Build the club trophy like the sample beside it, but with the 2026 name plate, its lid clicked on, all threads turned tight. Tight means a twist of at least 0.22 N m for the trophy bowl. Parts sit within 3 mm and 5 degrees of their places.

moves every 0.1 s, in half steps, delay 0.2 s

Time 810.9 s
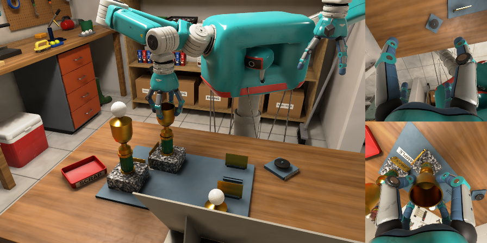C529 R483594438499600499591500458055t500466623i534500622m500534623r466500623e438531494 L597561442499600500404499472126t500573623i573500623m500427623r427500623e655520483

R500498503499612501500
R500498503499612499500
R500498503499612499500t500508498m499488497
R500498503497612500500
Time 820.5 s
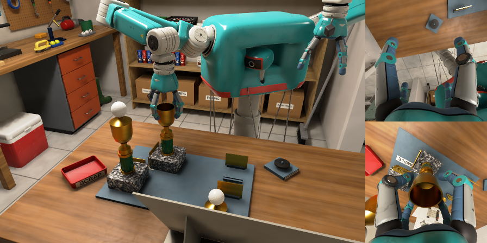C529 R483595438499600499588500453067t500459623i540500623m500540623r460500623e439530494 L597561442499600500404499472126t500573623i573500623m500427623r427500623e655521483

R500496503501392501500
R499496501500422500500t500505500i495500500m500495500r505500500e496508501
R499498501500466500500t500505499i493500499m500493499r506500499
Rt500512497i483500495m500483495r517500496
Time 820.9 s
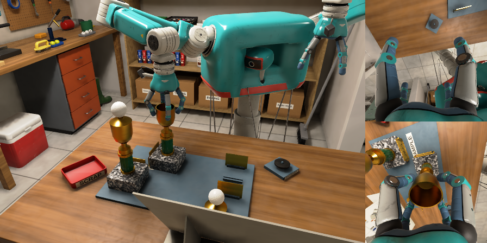C529 R483595438499600498596502529059t500464623i536500623m500536623r464500623e439530494 L597561442499600500404499472126t500573623i573500623m500427623r427500623e655521483

Rt500510497i485500495m500485495r515500496
R501498501500502500500i487500496m500487496r513500496
R501498501500528500500t500516495i477500492m500477492r523500492
R500502500500566500500t500524490i466500484m500466484r533500484
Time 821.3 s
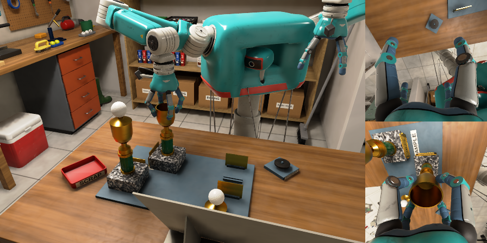C529 R483595438499600498593502536054t500466623i533500623m500534623r466500623e438531494 L597561442499600500404499472126t500573623i573500623m500427623r427500623e655521483

R500504500499588499500r534500484
R501506501499592499500r533500485
R501504501499592499500
R500504500499592499500
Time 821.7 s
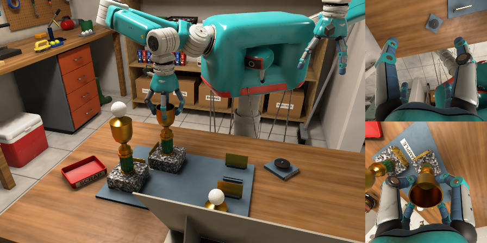C529 R483595438499600498599501488052t500467622i533500622m500533622r467500622e438531493 L597561443499600500404499472126t500573623i573500623m500427623r427500623e655520483

R500504500499592499500
R500504500499594499500
R500506500499586499500
R500506500499564499500
